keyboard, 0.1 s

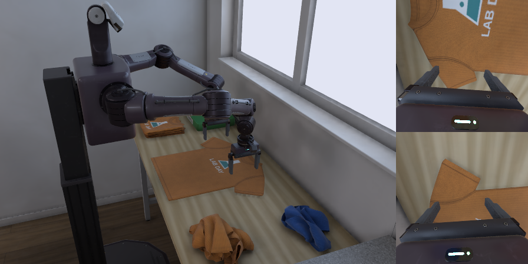R 188 810 1243, 0 100 0, -94 0 -33, 110. L 84 810 1552, 0 100 0, -94 0 -33, 110. Base. Camera 892, -1 45 89, 100 1 0

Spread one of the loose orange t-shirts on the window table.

R> f9 L> f10
